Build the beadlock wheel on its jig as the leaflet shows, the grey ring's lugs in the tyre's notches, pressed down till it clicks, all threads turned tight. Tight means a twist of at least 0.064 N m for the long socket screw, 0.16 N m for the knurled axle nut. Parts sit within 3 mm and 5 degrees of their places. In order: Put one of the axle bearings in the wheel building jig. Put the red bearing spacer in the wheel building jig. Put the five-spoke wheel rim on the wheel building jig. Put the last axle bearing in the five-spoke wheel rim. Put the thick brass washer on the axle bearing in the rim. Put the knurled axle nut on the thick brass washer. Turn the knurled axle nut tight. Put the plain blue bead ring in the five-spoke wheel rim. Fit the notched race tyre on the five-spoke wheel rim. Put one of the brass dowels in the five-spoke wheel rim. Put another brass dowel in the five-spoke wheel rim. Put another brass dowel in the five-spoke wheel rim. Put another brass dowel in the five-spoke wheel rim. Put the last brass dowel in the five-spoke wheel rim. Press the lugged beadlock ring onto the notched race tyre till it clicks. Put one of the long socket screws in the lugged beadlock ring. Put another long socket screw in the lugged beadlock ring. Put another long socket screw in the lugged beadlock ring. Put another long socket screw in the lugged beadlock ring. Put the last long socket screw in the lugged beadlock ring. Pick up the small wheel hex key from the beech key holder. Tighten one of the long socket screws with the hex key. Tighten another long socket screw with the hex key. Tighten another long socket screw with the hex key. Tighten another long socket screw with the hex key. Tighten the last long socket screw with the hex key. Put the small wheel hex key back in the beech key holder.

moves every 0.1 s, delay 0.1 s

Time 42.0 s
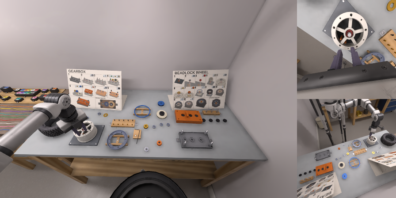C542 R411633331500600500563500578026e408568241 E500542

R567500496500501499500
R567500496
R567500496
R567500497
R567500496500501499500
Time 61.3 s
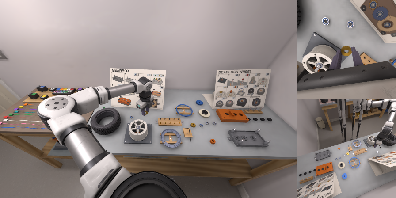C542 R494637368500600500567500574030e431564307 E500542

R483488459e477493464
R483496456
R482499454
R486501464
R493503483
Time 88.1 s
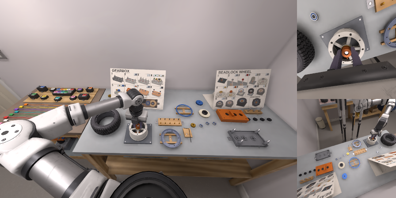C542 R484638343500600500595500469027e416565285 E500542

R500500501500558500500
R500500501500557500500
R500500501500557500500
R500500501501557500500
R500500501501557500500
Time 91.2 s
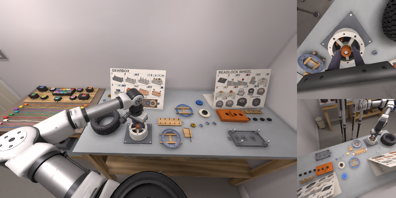C542 R484638343500600500410500543035e415573284 E500542

R500500500500447500500
R500500500500447499500
R500500500500447499500
R500500500500447500500
R500500500500447500500
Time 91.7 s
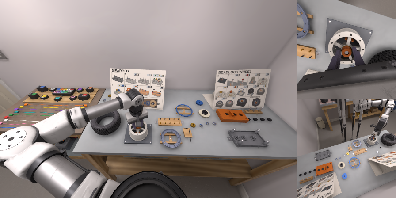C542 R484638343500600500414500449035e415571284 E500542

R500500500500448500500
R500500500500448499500e500499499
R500500500500447499500
R500500500500447500500
R500499500500447500500
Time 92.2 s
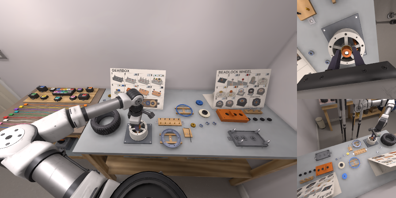C542 R484638343501600500494500400035e415569284 E500542

R500500500500447500500
R500500500500451500500e500498500
R500500500500469500500
R500500500500488500500
hold
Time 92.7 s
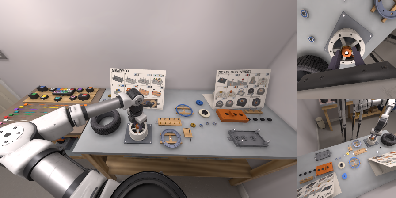C542 R484638343500600500571500430035e416567285 E500542

hold
R500500500500501500493
hold
R500500500500500500493
hold
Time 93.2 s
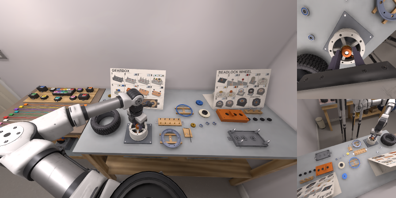C542 R484638343500600500572500431033e416567285 E500542

R500500500500500500493
hold
R500500500500500500493
hold
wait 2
R500500501500504500500
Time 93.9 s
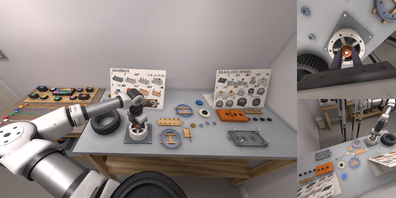C542 R484638343500600500573500431027e416567285 E500542

R500500500500521500500
R500500500500540500500
R500500500500549500500
R500500500500551500500
R500500501500551500500
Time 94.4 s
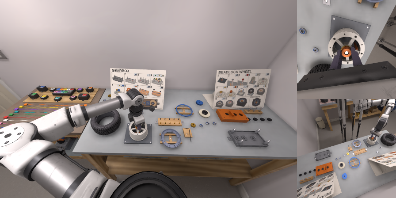C542 R484638343500600500532500405027e415568284 E500542

R500500501500551500500
R500500501500551500500
R500500501500551500500
R500500501500551500500e498507499
R500500501500551500500
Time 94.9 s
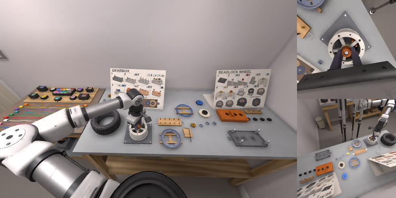C542 R484638343500600500441500419027e415570285 E500542

R500500501501551500500
R500500501501548500500
R500500501500531500500
hold
hold
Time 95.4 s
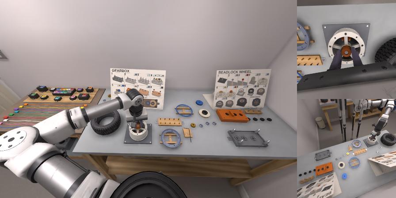C542 R484638343501600500401501486028e415572284 E500542

hold
R500501499500508500500
R500501499500514500493
R500501500500511500500
hold
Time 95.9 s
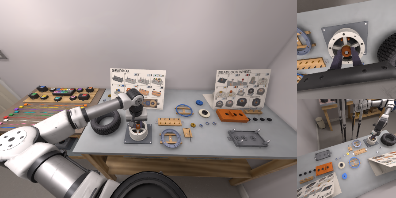C542 R484638343500600500400500497026e415572284 E500542

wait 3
R500501501500501500540
R500501501500501500540
R500501501501501500540
R500501501501501500540
R500500500500500500540
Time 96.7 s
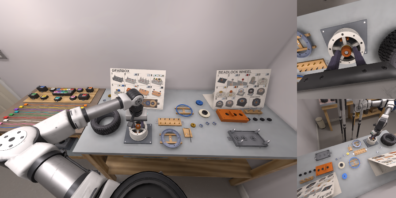C542 R484638343500600500400500501046e415572284 E500542

R500500499500500500527
hold
R500500500
hold
hold
R500496500
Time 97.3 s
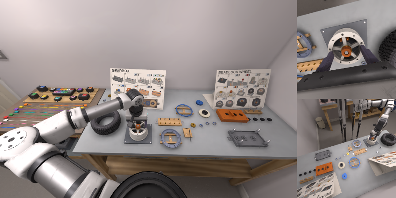C542 R484638343500600500400500501080e415572284 E500542

R500488500
R511485506
R531487518
R548493528
R556498532
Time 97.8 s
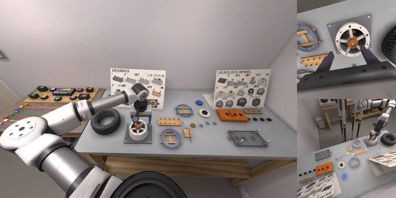C542 R492633348500600500400500501080e418569291 E500542

R558502532
R558505532
R557508533
R557509533
R558508533
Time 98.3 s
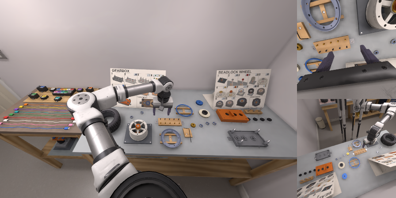C542 R523635365500600500400500501080e441570319 E500542

R558508533
R557508533
R557509533
R556512533500500499500
R555517532
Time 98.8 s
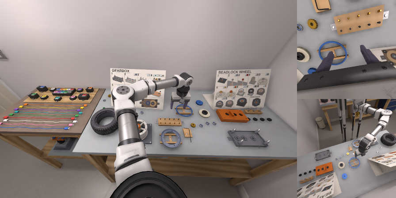C542 R555639382500600499400500501080e473574336 E500542

R542518525
R521515512
R504510504
hold
hold
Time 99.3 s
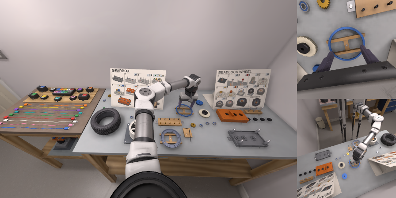C542 R569646390500600499400500501080e495579339 E500542

hold
R499506499
R499512498
R500513499
R500510500
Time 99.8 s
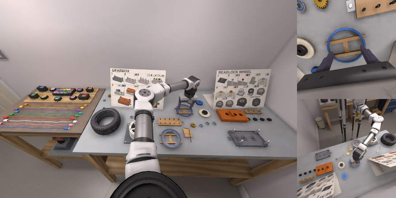C542 R569650389500600500400500501080e494581339 E500542

R500510500
R500509500
R500505500
hold
R500500500
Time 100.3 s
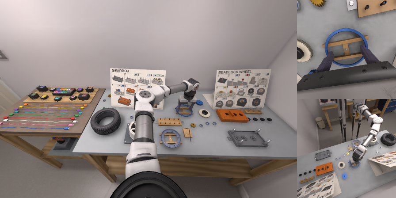C542 R569654389501600500400501501080e494583339 E500542

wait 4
R500501500
hold
hold
hold
R500500500500500500530
R500501500
hold
hold
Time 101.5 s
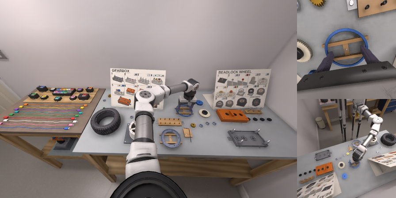C542 R569654389501600500400501501081e494583339 E500542

hold
hold
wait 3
R500499500
R500494500
R497487498
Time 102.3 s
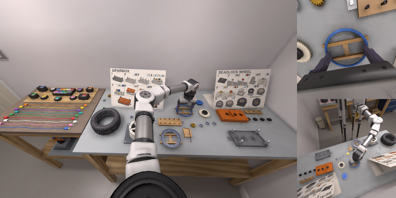C542 R569654389501600500400501501093e494583339 E500542

R481473489
R463463480e453481494
R451466473e440484488
R446476469e438487483
R443485468e439488478
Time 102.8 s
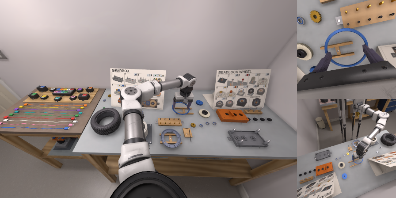C542 R556641382501600500400501501094e477576337 E500542

R441489467
R440490466
R440490466
R441492466
R440494466
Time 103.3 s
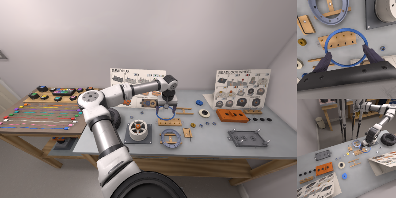C542 R524634365501600500400501501094e444571321 E500542

R439497466
R440499466
R442502467
R447504470
R467506481
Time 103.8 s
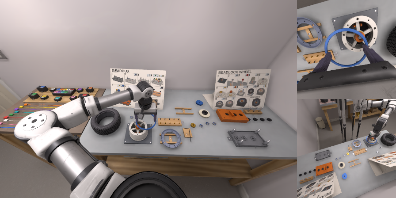C542 R492633348501600500400501501094e420569293 E500542

R488507493500500501500
R499505500
R500502501
hold
hold
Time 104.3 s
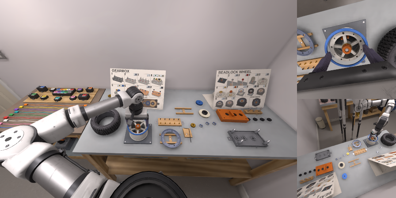C542 R484635343500600500400500501094e415570284 E500542

hold
hold
R500504500
R500507500
R500507500
R500506500
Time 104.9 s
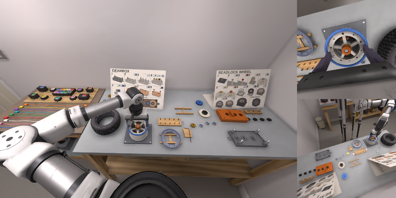C542 R484637343500600500400500501094e415571284 E500542

R500505500
R500504500
R500503500
hold
hold
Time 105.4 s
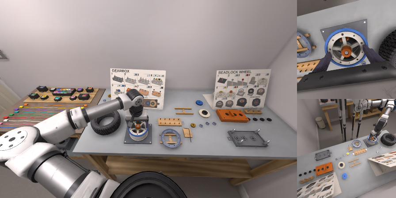C542 R484639343500600500400500501094e415572284 E500542

hold
R500500500500500500490
R500500500500500500490
R500500500500500500490
hold
R500500500500500500490
hold
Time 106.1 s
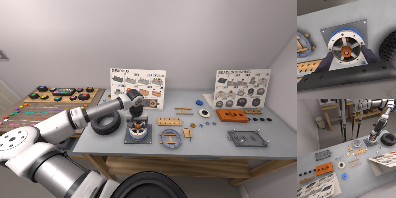C542 R484639343500600500400500501084e415572285 E500542

hold
hold
hold
R500492500500496500500
R500482500500490500500
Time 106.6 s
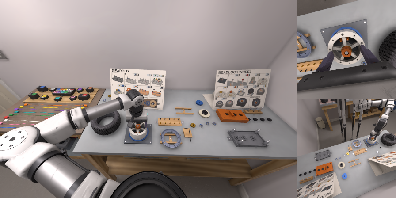C542 R484639343500600500400500501080e415572284 E500542

R485483505500487500500
R463490512500486500500e492500480
R450496516500486500500
R447498516500486500500
R448498516500486500500
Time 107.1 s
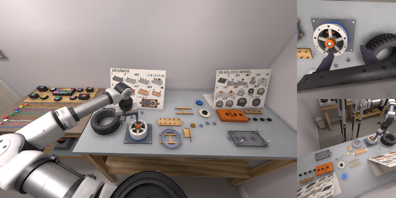C542 R468633348500600500403500476080e413570278 E500542

R448497516500486500500
R448497516500486500500
R448497516500486501500
R449497516500486501500
R449497516500486501500
